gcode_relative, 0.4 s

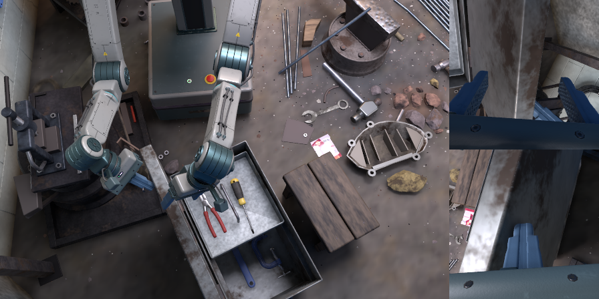R 741 -134 660, 25 59 -77, 65 -69 -32, 0. L 801 -40 718, 20 -49 -85, 32 -79 53, 81. Camera 1026 92 1703, -34 -1 -94, 7 100 -3

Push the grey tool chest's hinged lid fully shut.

T2 G91 G1 X4.8 Y-10.8 Z-22.7
